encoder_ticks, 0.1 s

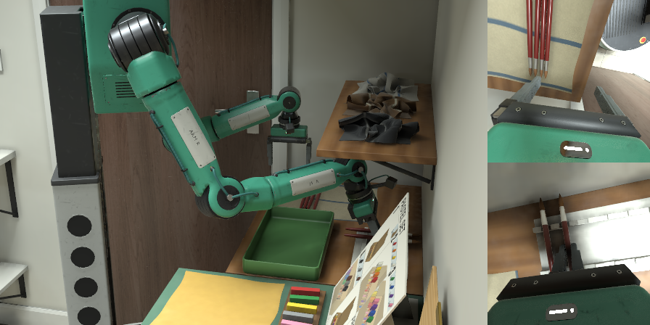R joints 23 12 -24 77 3 -75 43, 675 -237 821, 39 -15 -91, -37 -93 0, 10. L joints 11 2 -11 102 4 -112 -99, 515 188 887, 1 0 -100, -94 35 -1, 110. Torso joints 802. Base. Camera 113 -1744 1629, 12 93 -35, 99 -13 -1
2308,2186,1773,2921,2080,1197,2541,10,2175,2070,1924,3208,2098,777,925,110,802,0,0,2048

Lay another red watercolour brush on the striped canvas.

2309,2186,1774,2929,2081,1189,2540,0,2175,2070,1924,3208,2098,777,925,110,802,0,0,2048
